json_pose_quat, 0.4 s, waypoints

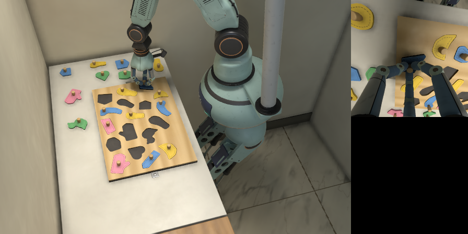R 275 -126 39, 0 0 -100, 39 92 0, 8, tips 0 -12 146, 11 6 146, -10 6 146. Base. Camera 462 1026 1103, -18 -65 -74, -96 27 0
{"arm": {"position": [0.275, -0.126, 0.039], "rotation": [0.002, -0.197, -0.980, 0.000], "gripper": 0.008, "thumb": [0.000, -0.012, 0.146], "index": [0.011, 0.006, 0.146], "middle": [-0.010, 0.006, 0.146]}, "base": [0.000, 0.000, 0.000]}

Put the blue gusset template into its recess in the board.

{"arm": {"position": [0.276, -0.127, 0.030], "rotation": [0.002, -0.199, -0.980, 0.000], "gripper": 0.000, "thumb": [0.000, -0.001, 0.141], "index": [-0.002, 0.000, 0.138], "middle": [0.002, -0.002, 0.139]}}
